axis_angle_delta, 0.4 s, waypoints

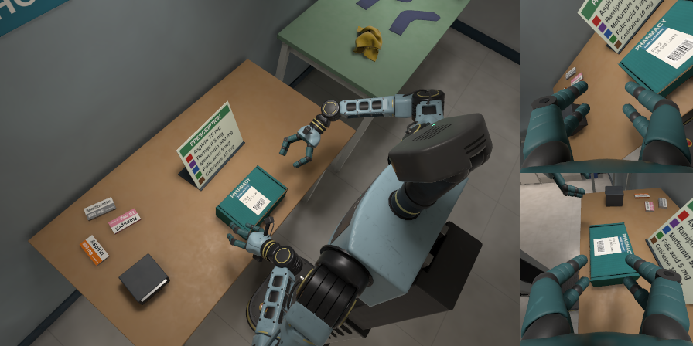R 387 -203 1024, 10 81 -58, 99 -12 0, 50, tips 18 -33 131, 19 33 131, -19 33 131, -19 -33 131. L 352 126 1016, 81 -8 -58, -48 -66 -58, 49, tips 19 33 131, 19 -33 131, -19 -33 131, -19 33 131. Base. Camera 164 454 2105, 22 -43 -88, -78 -62 11

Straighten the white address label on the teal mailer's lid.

done
